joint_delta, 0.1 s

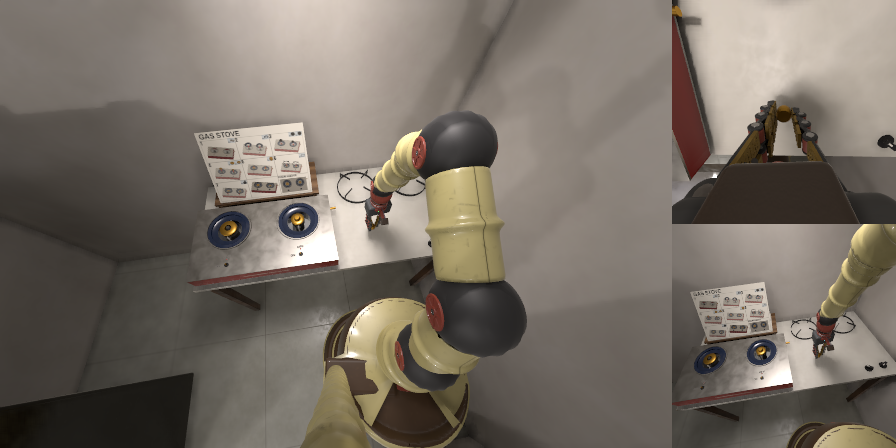R joints -5 15 42 97 -3 26 -7, 523 42 85, 1 -2 -100, 26 -97 2, 23. Torso joints 243. Base. Camera 43 194 956, 48 1 -88, 3 -100 0

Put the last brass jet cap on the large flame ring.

R429488486500516529556477 B500500500
